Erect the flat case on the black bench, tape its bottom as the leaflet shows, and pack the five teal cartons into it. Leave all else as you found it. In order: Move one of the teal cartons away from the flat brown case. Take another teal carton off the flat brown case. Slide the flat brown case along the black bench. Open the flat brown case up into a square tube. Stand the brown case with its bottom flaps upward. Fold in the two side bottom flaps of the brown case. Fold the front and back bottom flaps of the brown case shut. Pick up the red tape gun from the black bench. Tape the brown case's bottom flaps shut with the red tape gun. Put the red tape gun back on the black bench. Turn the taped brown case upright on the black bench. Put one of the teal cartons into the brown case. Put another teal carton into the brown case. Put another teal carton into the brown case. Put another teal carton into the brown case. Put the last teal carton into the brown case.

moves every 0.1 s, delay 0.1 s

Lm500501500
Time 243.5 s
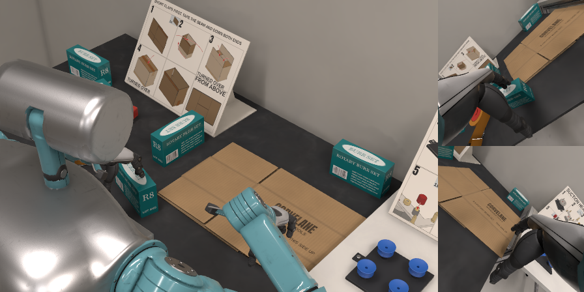C539 R529764486500600500567500574096t515488623i521606624m504606625e545736405 L444769543500600500433500426096t515512623i521394624m504394625e375767504

L512494507496507499500t500494501i500506501m500506500
L531483517490519498500t500489501i500511501m500512500
L548474521488527498500t500488501i500512501m500512500e536475565
L557473517489529498500t500488500i500511500m500512500e534464568
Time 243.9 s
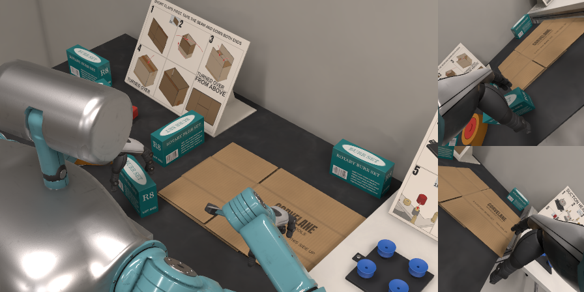C539 R529764486500600500567500574096t515488623i521606624m504606625e545736405 L453765546501600491421495439086t515504624i521403626m504402625e382765512

L561476511492528498500t500495500i500502500m500501500e537462556
L564480506494527497500t500486500i500508500m500504500e548467537
L567484502496527496500t500498500i500503500m500503500
L569487498498527496500t500492500i500505500
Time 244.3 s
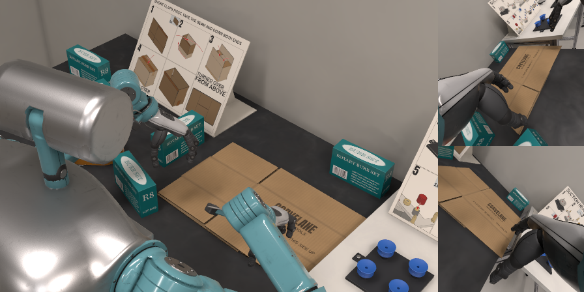C539 R529764487500600500567500574096t515488623i521606624m504606625e545736406 L478756550496598480403492476066t515491625i521412626m504409625e399750535

L567492494501529496500t500504500i500499500
L565499489504531495500t500503500e553467502
L556508485506532494500e543470498
L543517482507532494500e535478493
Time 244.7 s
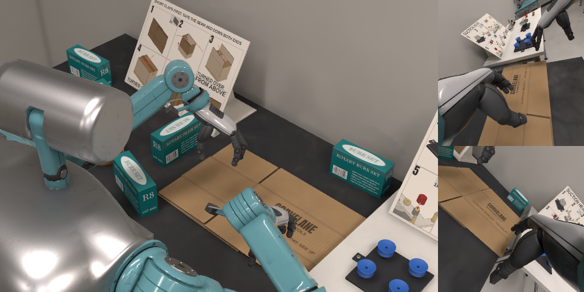C539 R529764487500600500567500574096t515488623i521606624m504606625e545736406 L506753547493598484402496519066t515493625i521413626m504412625e424737538

L527526479509532493500
L512535477510532492500
L502530482508523494500
L499515492504511497500
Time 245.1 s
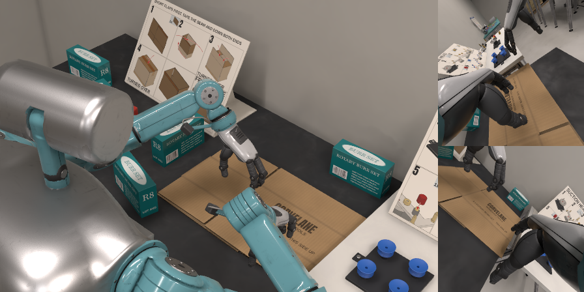C539 R529764486500600500567500574096t515488623i521606624m504606625e545736406 L515765538498600498420500560066t515494625i521413626m504412625e434732534

L500503498
hold
hold
L500500500 B500501500
B502506499
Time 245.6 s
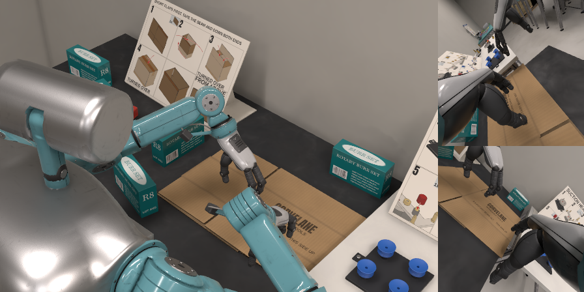C539 R529764487500600500567500574096t515488623i521606624m504606625e545736406 L515767537500600500424500565066t515494625i521413626m504412625e434734533

B504515498
B507525496
B509534495
B511542494
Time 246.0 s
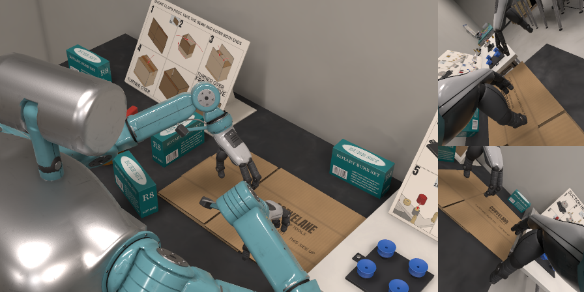C539 R525764492500600500568500573096t515488623i521606624m504606625e541736410 L512767543500600500424500565066t515494625i521413626m504412625e431734539

B513549493
B515555492
B517560491
B518562491
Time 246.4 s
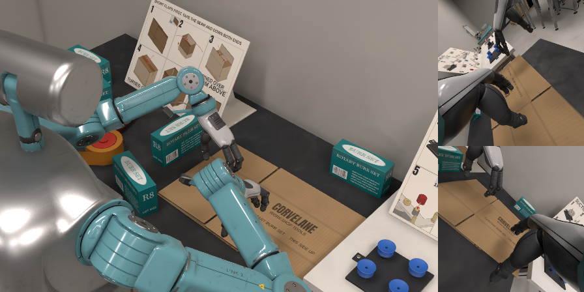C539 R514764510500600500569500572096t515488623i521606624m504606625e529736426 L501767561500600500426500567066t515494625i521413626m504412625e421734557

B518563491
B517563491
B517562491
B516559491
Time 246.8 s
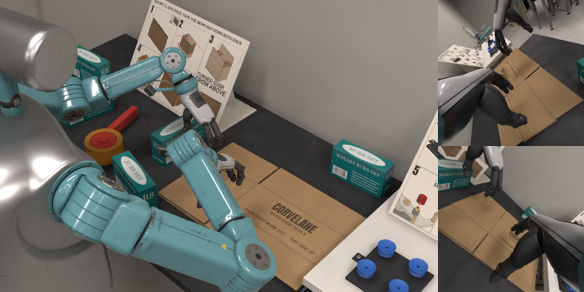C539 R501764533500600500571500570096t515488623i521606624m504606625e513736448 L490767584500600500428500569066t515494625i521413626m504412625e410734582

B515554492
B513547493
B511540494
B509532495
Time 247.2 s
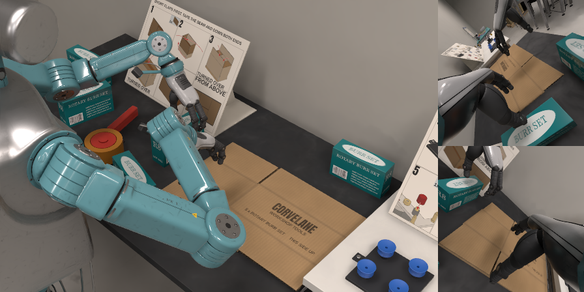C539 R490764551500600500573500568096t515488623i521606624m504606625e500736467 L480767603500600500429500571066t515494625i521413626m504412625e400734604

B506523496
B503513498
L501500498500500500500
hold
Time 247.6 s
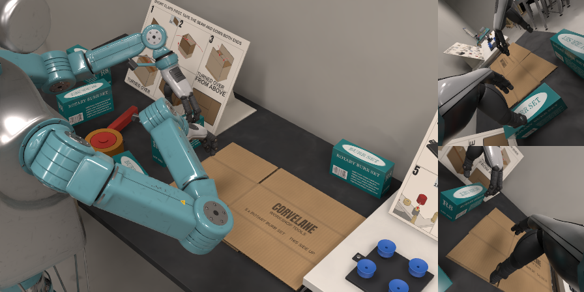C539 R487764558500600500574500567096t515488623i521606624m504606625e495736476 L477767610500600500430500571066t515494625i521413626m504412625e396734613

hold
L500500501
hold
hold
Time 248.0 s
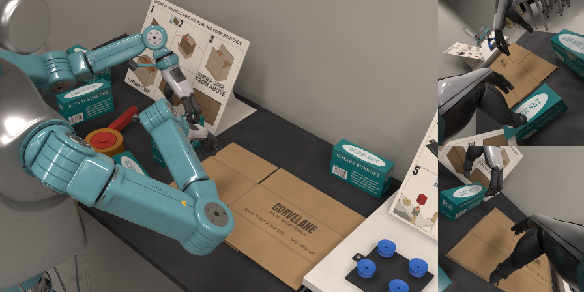C539 R487764558500600500574500568096t515488623i521606624m504606625e495736476 L477767610500600500430500571066t515494625i521413626m504412625e396734613

hold
L494515505
L490529509
L492532508
L497524504
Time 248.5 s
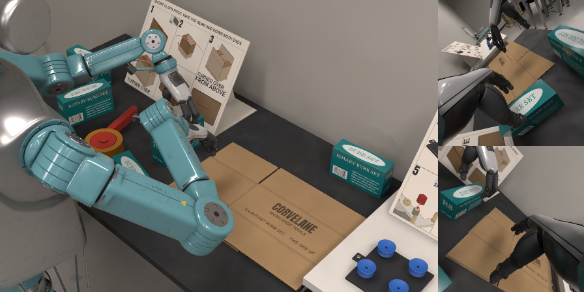C539 R487764558500600500574500568096t515488623i521606624m504606625e495736476 L475773612500600500430500571066t515494625i521413626m504412625e394736613

L499514500
hold
hold
L500500500t500498500i500501500m500503500
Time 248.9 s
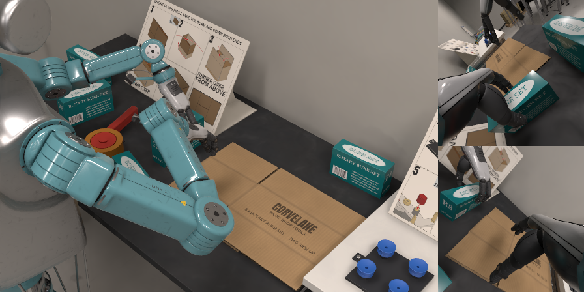C539 R487764558500600500574500568096t515488623i521606624m504606625e495736476 L475779613500600500430500571066t515494625i521413626m504412625e393738612

Lt500492500i500507500m500508500
Lt500489500i500511500m500512500
Lt500489500i500511500m500512500
Lt500499500i500501500m500501500
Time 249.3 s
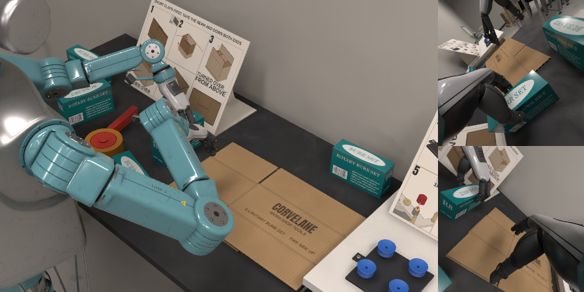C539 R487764558500600500574500568096t515488623i521606624m504606625e495736476 L475779613500600500430500571050t515485625i521421626m504421626e393738612

Lt500491499i500505499m500502499
Lt501481496i500511498m500505498
Lt502474494i499516497m500509498
hold
Lt502474493i499519496m500512497
hold
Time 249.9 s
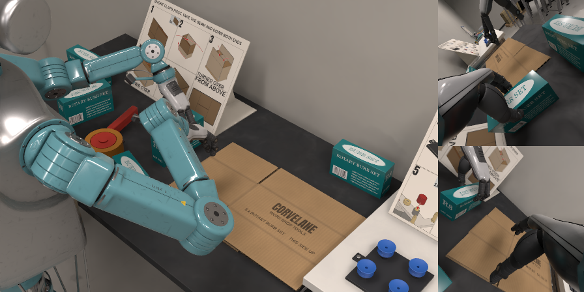C539 R487764558500600500574500568096t515488623i521606624m504606625e495736476 L475779613500600500430500571044t515482624i521423625m504423625e393738612

Li500519496
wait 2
L496478501500499500500
L491457504t501475494i499517496
L481448508500499500500
L470451512500499500500t501476495i500516497m501510498
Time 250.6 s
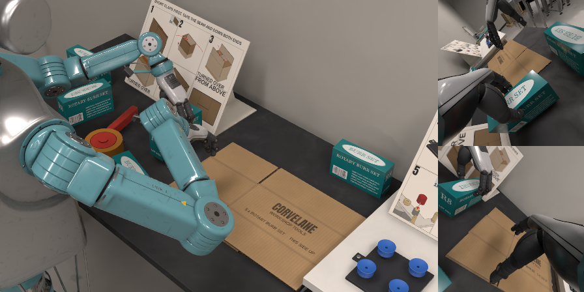C539 R487764558500600500574500568096t515488623i521606624m504606625e495736476 L472768614500600500429500571044t515482624i521424625m504423625e390736617

L460458516500498500500t501477495
L453465519i500515497
L449473521499499501500m500509498
L447477522e457493523
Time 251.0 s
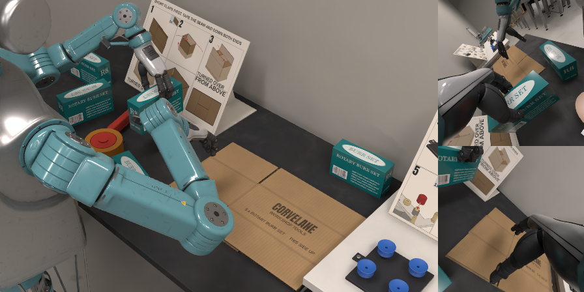C539 R487764558500600500574500568096t515488623i521606624m504606625e495736476 L455752621501600501428500569044t515483624i522424625m505424625e377736625

L446481523499499501500e452491522
L444484524t502478495i499514498e447487520
L444488525e446487515
L444491525500499500500e447488510
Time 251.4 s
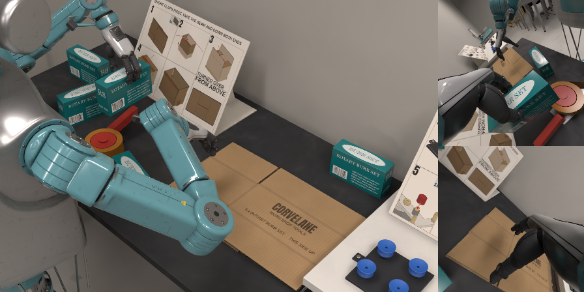C539 R487764558500600500574500568096t515488623i521606624m504606625e495736476 L432744631500600501427500568044t515483624i521424625m504424625e356731634

L444495526e444484506
L444498527499499501500e446483502
L445502528e451485497
L446506528500499500500
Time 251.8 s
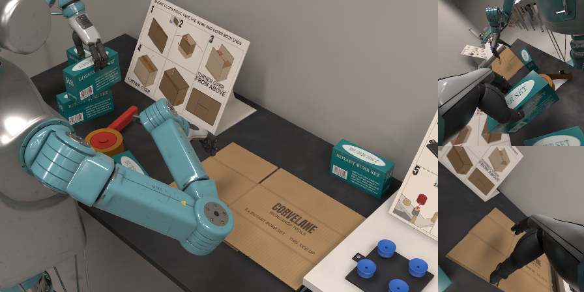C539 R487764558500600500574500568096t515488623i521606624m504606625e495736476 L412743641501600500426500567044t515483624i521424626m504424625e338727635

L447510529500499500500
L449515529500499501500
L453522530500499501500
L458529530500499501500
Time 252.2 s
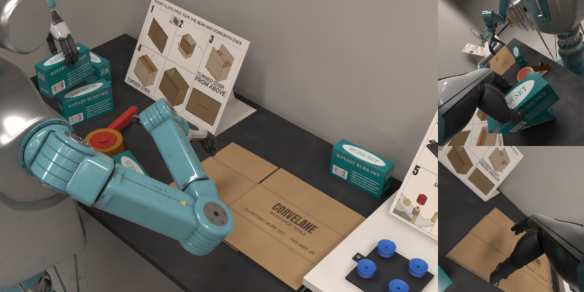C539 R487764558500600500574500568096t515488623i521606624m504606625e495736476 L390747653501600500425501566044t515483624i521424626m504424625e321722632

L467538528500499501500
L477545526501498501500
L489549521
L497546516
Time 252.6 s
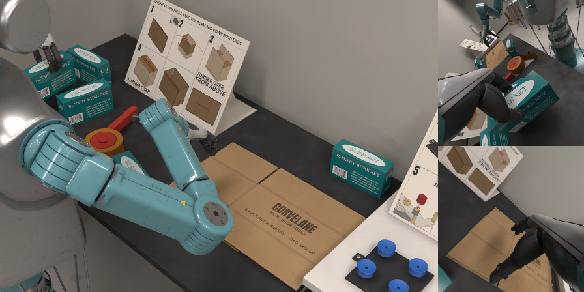C539 R487764558500600500574500568096t515488623i521606624m504606625e495736476 L375763666501600500424501565044t515483624i521424626m504424625e316723629

L501535509
L502524503t501484497i500510498m500506498
L501512500t500495500i500503500m500502500
L500503499500500500500t500501500i500499500m500499500
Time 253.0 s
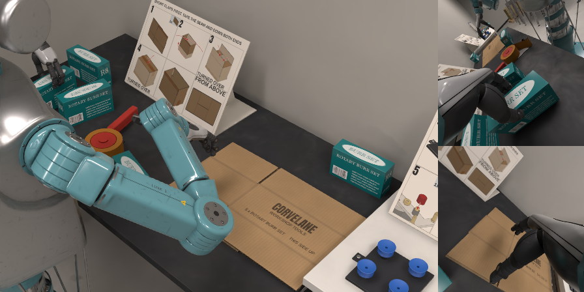C539 R487764558500600500574500568096t515488623i521606624m504606625e495736476 L374779670500600500423500564044t515483624i521424626m504424625e322729629

Lt500501500i500499500m500499500
Lt500501500i500498500m500498500
Lt500502500i500498500m500498500
Lt500505500i500495500m500495500
Lt500509500i500492500m500492500
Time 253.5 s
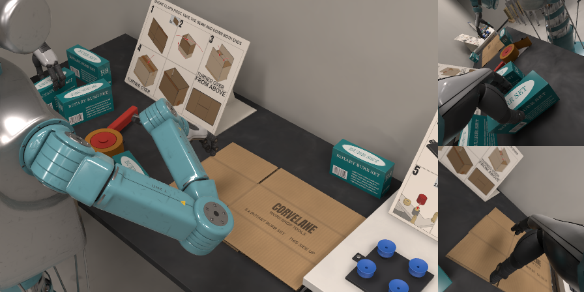C539 R487764558500600500574500568096t515488623i521606624m504606625e495736476 L374779670500600500423500564050t515486625i521421626m504421626e322729629

Lt500507500
Lt500503500
hold
hold
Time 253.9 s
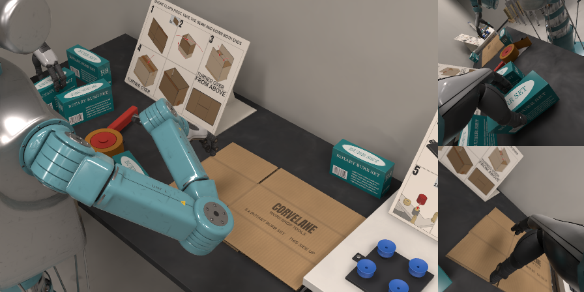C539 R487764558500600500574500568096t515488623i521606624m504606625e495736476 L374779670500600500423500564065t515493625i521413626m504413626e322729629

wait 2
L501497500
L500481500
L500466500
L500473500
L500490500
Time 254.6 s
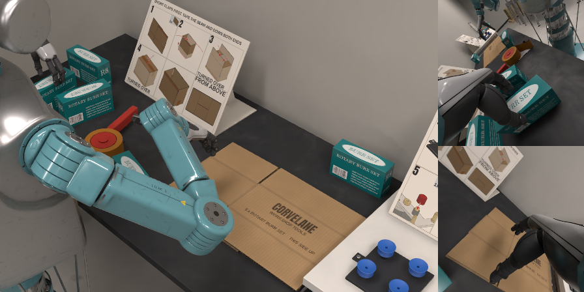C539 R487764558500600500574500568096t515488623i521606624m504606625e495736476 L374770670500600500423500564065t515493625i521413626m504413626e320726630

hold
hold
hold
R508498507t500505501i500495501m500494500 L510498499496488503500t500499500i500499500
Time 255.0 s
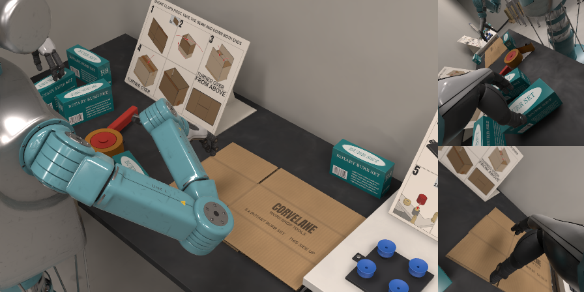C539 R487764558500600500574500568096t515488623i521606624m504606625e495736476 L374769670500600500423500564065t515493625i521413626m504413626e320725630

R516497514t500511501i500489501m500489500 L522496498493476506500t500495500i500502500m500502500
R519498518t500511501i500488501m500488500 L535496494492471507500t500499500i500501500m500501500
R520499517t500512500i500488500m500488500 L544498488493470505500t500497500m500501500
R520499517t500505500i500498500m500498500 L552500482495471504500t500502500
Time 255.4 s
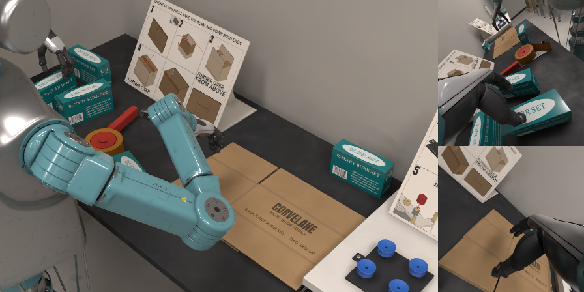C539 R493763563500600499574500568080t515499624i521594626m504595625e496735480 L385768668494599490407498536061t515490625i521414626m504414626e323728630

R520499516t500508500i500496500m500498500 L556502478497473504500
R520500516t500503500i500499500m500498500 L558503476498475503500
R520502516501500500500t500504500i500496500m500495500 L558504475499476502500
R520503516i500496500m500495500 L557503474500476501500
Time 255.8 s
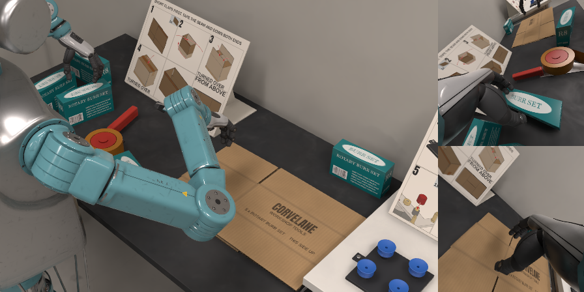C539 R501763569500600499574501568069t515506624i521589626m504591625e496734483 L405769659493598484400493503062t515492625i521414626m504414626e328732630

R520504516t500505500i500498500m500499500 L557504473502477500500
R520505515t501516499i500491500m500496500 L556505473503477500500
R520507514t500503500i500499500m500499500 L555505472504475501500
R516512510501500499500t500496500m500498500 L552505471506473501500
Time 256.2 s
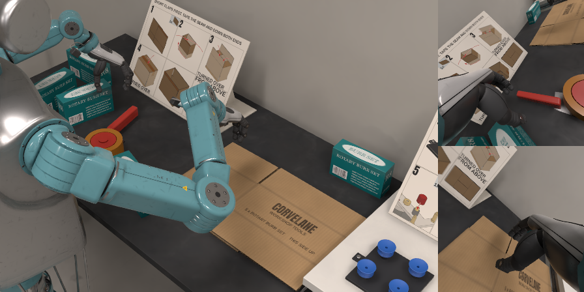C539 R510765577500600500574500568053t516516624i521582626m504586625e496733489 L432771646497599484407492465063t515492625i521414626m504414626e346742627

R510516504 L547504471509472501500
R500517495e500505492 L535503475511471500500
R492514489 L522502480511473500500
R492508491 L510501488507482500500
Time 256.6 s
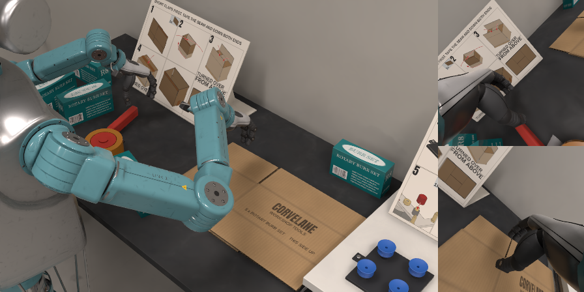C539 R514770578500600500574500567061t515509624i521585626m504585625e495734488 L448772637500600494425496434063t515492625i521414626m504414626e360747622

R496503497
hold
hold
hold
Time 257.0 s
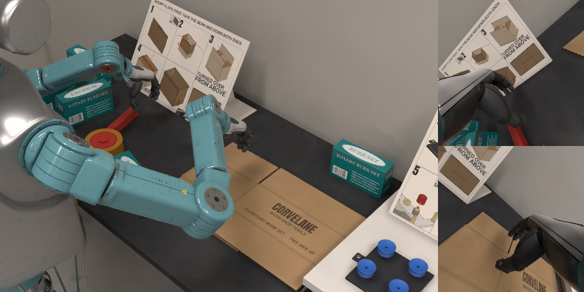C539 R511773576500600501574499567061t515509624i521585626m504585625e495735486 L451772634501600501437501423063t515492625i521414626m504414626e366749618

B500497500
B500488500
B500477499
B500465499
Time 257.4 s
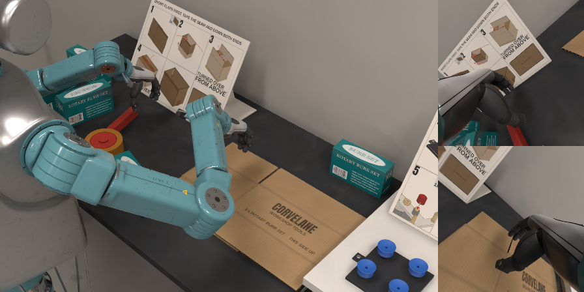C539 R512772575501600500574499568061t515509624i521585626m504585625e496735484 L451773633501600500437501423063t515492625i521414626m504414626e367749617

B500455499
B500447499
B500441499
B500438498
